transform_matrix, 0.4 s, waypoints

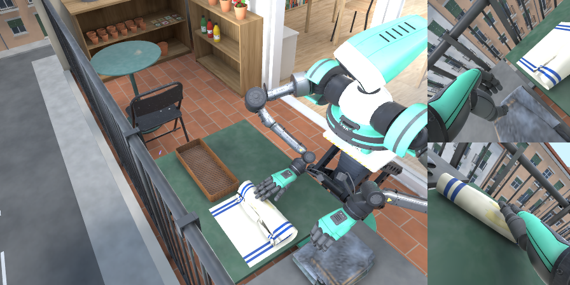R 437 -28 17, 45 1 -89, 89 0 45, 30, tips 56 104 74, 27 144 97, 5 154 102, -17 145 97, -39 121 88. L 485 259 163, 8 -2 -100, -98 18 -9, 35, tips 15 -22 125, 21 -71 125, 4 -72 126, -12 -72 122, -27 -74 109. Base. Camera 995 567 1093, -33 -66 -68, -85 51 -8
right matrix: -0.002 0.893 0.450 0.437 1.000 -0.003 0.010 -0.028 0.010 0.450 -0.893 0.017; gripper: 0.030; thumb: 0.056 0.104 0.074; index: 0.027 0.144 0.097; middle: 0.005 0.154 0.102; ring: -0.017 0.145 0.097; little: -0.039 0.121 0.088
left matrix: -0.177 -0.981 0.084 0.485 -0.984 0.176 -0.020 0.259 0.005 -0.086 -0.996 0.163; gripper: 0.035; thumb: 0.015 -0.022 0.125; index: 0.021 -0.071 0.125; middle: 0.004 -0.072 0.126; ring: -0.012 -0.072 0.122; little: -0.027 -0.074 0.109
base: 0.000 0.000 0.000

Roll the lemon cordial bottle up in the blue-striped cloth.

right matrix: -0.002 0.894 0.447 0.435 1.000 -0.002 0.008 -0.028 0.008 0.447 -0.894 0.005; thumb: 0.055 0.104 0.074; middle: 0.004 0.153 0.102; ring: -0.018 0.145 0.098; little: -0.040 0.123 0.084
left matrix: -0.177 -0.981 0.084 0.485 -0.984 0.176 -0.020 0.259 0.005 -0.087 -0.996 0.164; thumb: 0.015 -0.022 0.124; little: -0.028 -0.074 0.109
